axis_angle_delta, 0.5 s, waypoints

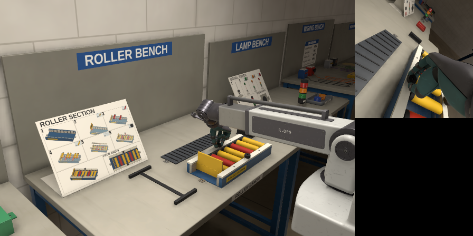R 653 -147 69, 0 -1 -100, -3 -100 1, 16, tips 11 29 121, 25 59 122, 5 61 122, -8 29 64, -17 31 56. Base. Camera -162 934 704, 66 -66 -35, -70 -71 1

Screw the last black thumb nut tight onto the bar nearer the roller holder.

position: 0.0 -0.1 0.0; rotation: 0.05 -0.01 -1.00 11.8; gripper: 0.1; thumb: 1.6 3.2 -1.6; index: -0.4 -1.5 -0.5; middle: 0.0 -1.5 -0.7; ring: 0.0 0.0 -0.1; little: 0.0 0.0 0.1
base: 0.1 0.0 0.0
